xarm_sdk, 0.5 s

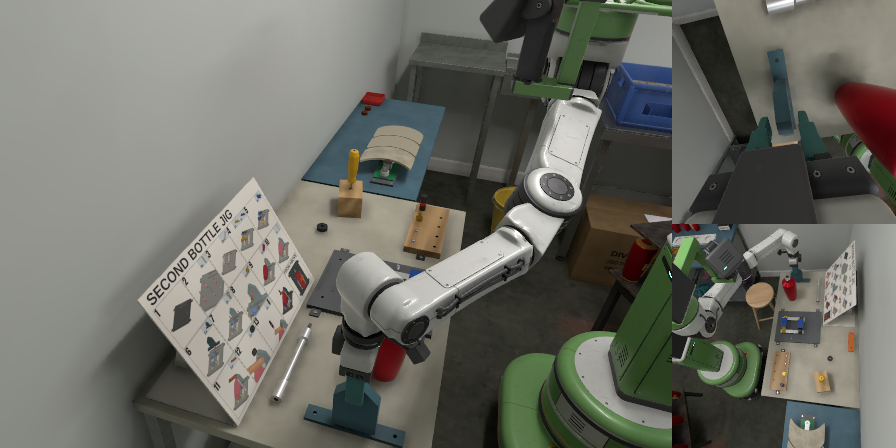R 614 587 121, 0 0 -100, 1 -100 0, 40. Base. Camera 530 1092 797, 22 -79 -57, -96 -29 4
arm.set_servo_cartesian([613.7, 587.2, 121.2, -179.9, 0.0, 0.4])
arm.set_gripper_position(358)
base.move(0.0, 0.0, 0.0)

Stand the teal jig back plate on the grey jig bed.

arm.set_servo_cartesian([613.1, 587.2, 107.0, -179.9, 0.0, 0.3])
arm.set_gripper_position(0)
base.move(-0.2, 0.0, 0.0)
